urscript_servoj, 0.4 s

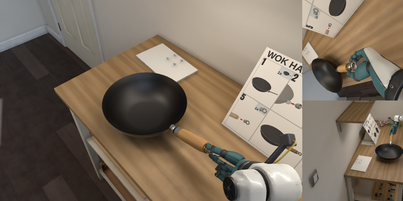R joints 24 34 117 59 -92 130, 538 -243 126, 45 85 -27, 21 -39 -89, 31, tips 14 23 124, 25 68 126, 6 69 126, -10 42 57, -22 41 51. Torso joints 314. Base. Camera 148 -221 732, 63 25 -74, 34 -94 -3
servoj([0.4118, 0.5985, 2.0364, 1.0287, -1.6050, 2.2720])
rq_move(174)
set_thumb([0.014, 0.023, 0.124])
set_index([0.025, 0.068, 0.126])
set_middle([0.006, 0.069, 0.126])
set_ring([-0.010, 0.042, 0.057])
set_little([-0.022, 0.041, 0.051])
set_torso([0.314])
set_base([0.000, 0.000, 0.0000])

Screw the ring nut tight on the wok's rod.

servoj([0.1124, 0.7050, 2.1284, 0.8676, -0.8925, 1.5297])
rq_move(126)
set_thumb([0.015, 0.015, 0.124])
set_index([0.023, 0.078, 0.126])
set_middle([0.007, 0.078, 0.125])
set_ring([-0.010, 0.040, 0.062])
set_little([-0.021, 0.040, 0.057])
set_base([0.000, 0.000, -0.0001])
